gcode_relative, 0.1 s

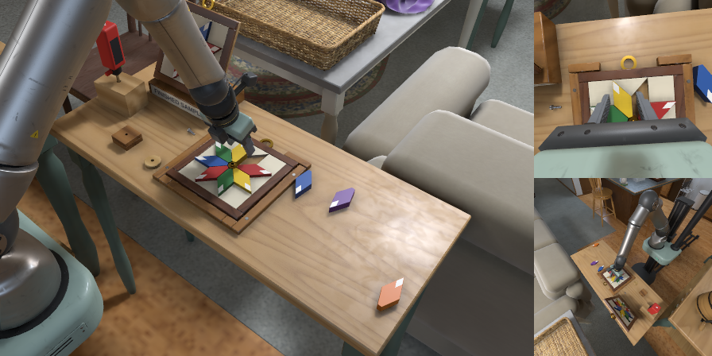R 578 8 44, 36 0 -93, 1 -100 0, 46. Base. Camera -35 -566 809, 54 44 -72, 63 -78 0

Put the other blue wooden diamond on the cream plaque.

G91 G1 X2.1 Y-16.2 Z9.0 A0.4 B2.2 C-1.0 S46.2
